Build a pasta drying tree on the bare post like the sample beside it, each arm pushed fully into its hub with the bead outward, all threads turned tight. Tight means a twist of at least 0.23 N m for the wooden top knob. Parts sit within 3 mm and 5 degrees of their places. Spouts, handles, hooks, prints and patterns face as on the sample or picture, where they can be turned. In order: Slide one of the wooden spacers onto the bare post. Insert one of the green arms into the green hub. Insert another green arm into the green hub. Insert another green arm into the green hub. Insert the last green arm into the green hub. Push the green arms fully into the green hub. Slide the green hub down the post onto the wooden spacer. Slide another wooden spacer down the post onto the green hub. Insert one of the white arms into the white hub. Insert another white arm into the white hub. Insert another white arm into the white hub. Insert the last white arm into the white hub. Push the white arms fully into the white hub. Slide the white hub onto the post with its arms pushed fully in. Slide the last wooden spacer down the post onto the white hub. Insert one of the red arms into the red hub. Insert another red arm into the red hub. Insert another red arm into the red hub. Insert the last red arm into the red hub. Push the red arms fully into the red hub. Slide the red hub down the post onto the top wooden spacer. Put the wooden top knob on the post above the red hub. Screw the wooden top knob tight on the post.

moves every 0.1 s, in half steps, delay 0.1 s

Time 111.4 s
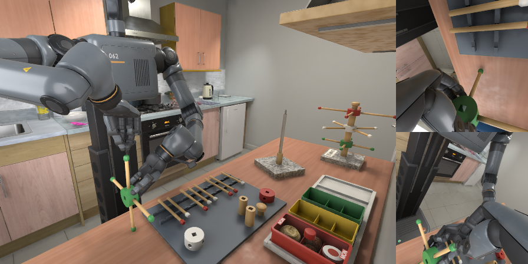C517 R451547375500600500522500597000t516544622i524552625m506549622r487540564e363494356 L452588377451527417546428449046t517487623i526424625m506424624r486457556e493551490

Rt501500499i500498499m500501501r500500497 L501508502i500520495m499521493
Rt500499499i500499499m500502501r500500497 L500500500i500520496m499520493
Ri500499500m500502501 Li500519496m499520493
Rr500501499 Li500520496m499521493
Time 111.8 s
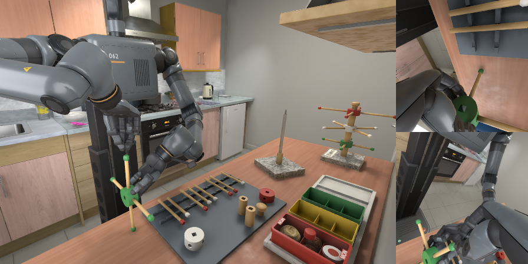C517 R451547375500600500522500597000t516541622i524552625m506551624r487540560e363494356 L452588377451527417546428449046t517487623i526424625m506424624r486457556e493551490

Rt500501500r500501500 Li500520495m499521493
Rr500501501 Li500520495m499521493
Rt500502500i500498499 Li500520495m499521492
Rm500499500 Li500520495m499521492
R500504500 Li500520496m499521493
R502508499 Li500520496m499521493
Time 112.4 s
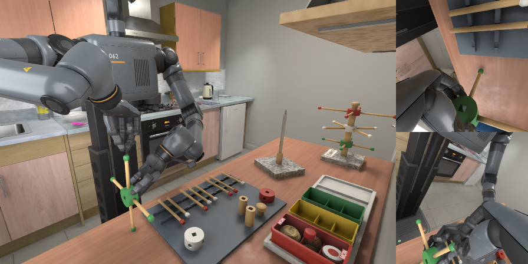C517 R451547375500600500522500597000t516541623i524552625m506551624r487541560e363494356 L452588377451527417546428449046t517487623i526424625m506425624r486457556e493551490

R502512499 L501500502i500520496m499521493
R501516498 Li500520495m499521493
R500514500 L500500500i500520495m499521492
R500512500 Li500520495m499521492
